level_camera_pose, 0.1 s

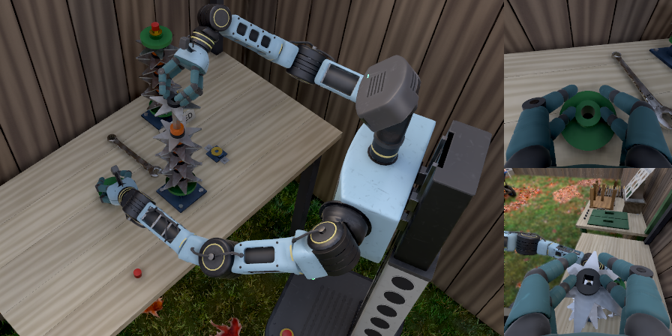R -139 1010 999, -43 50 -75, -87 0 49, 28, tips 19 -22 131, 19 22 131, -19 25 132, -19 -24 131. L -340 1379 996, -50 50 71, 82 0 58, 29, tips 19 23 130, 19 -22 131, -19 -25 131, -19 25 131. Base. Camera 1429, 4 79 61, 100 -5 0
R465753500457550425413500549028t500500500i500500500m500500500r500500500 L415845499450550571582500558029t500500500i500500500m500500500r500500500 B500500500

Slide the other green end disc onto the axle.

R465758500457550425413500549028t500499500i500500501m500464483r500535483 L415845499450550570582500558000t500480493i500530486m500533486r500467486
